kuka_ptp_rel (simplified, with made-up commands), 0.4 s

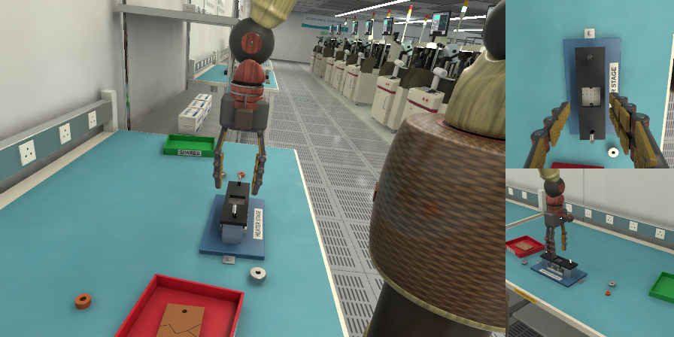R joints -22 16 45 96 0 23 -90, 480 185 963, 0 0 -100, -92 -38 0, 65. Torso joints 388. Camera 228 767 1257, 33 -86 -38, -91 -39 11

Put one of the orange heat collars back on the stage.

PTP_REL {A1 -6.70, A2 4.30, A3 -3.89, A4 -6.75, A5 -0.30, A6 6.13, A7 2.55}
GRIP(34.7)
